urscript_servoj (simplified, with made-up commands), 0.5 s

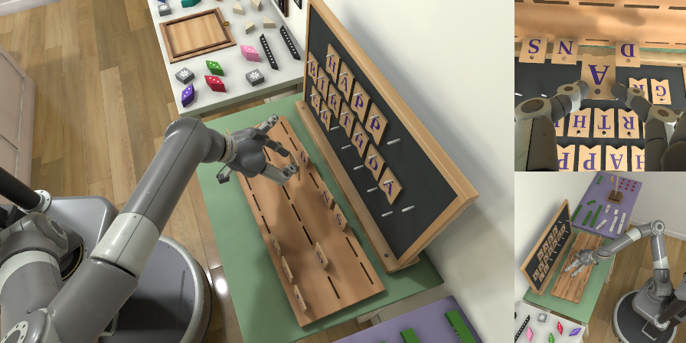R joints 50 61 102 122 -122 69 -42, 642 209 162, 69 26 -68, -35 94 0, 29, tips 0 -28 176, 30 117 163, 0 25 178, -30 117 164. Torso joints 549. Base. Camera 630 -249 851, -7 53 -85, 100 0 -8
servoj([0.8655, 1.0635, 1.7741, 2.1222, -2.1245, 1.2118, -0.7248])
rq_move(206)
set_thumb([0.000, -0.028, 0.176])
set_index([0.030, 0.117, 0.163])
set_middle([0.000, 0.025, 0.178])
set_ring([-0.030, 0.117, 0.164])
set_torso([0.549])
set_base([0.000, 0.000, 0.0000])

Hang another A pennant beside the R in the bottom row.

servoj([0.5984, 1.0783, 1.6047, 1.9678, -2.4004, 1.1994, -0.5179])
rq_move(211)
set_thumb([0.000, -0.027, 0.176])
set_index([0.030, 0.116, 0.163])
set_middle([0.000, 0.024, 0.178])
set_ring([-0.030, 0.121, 0.161])
set_base([0.000, 0.000, -0.0003])
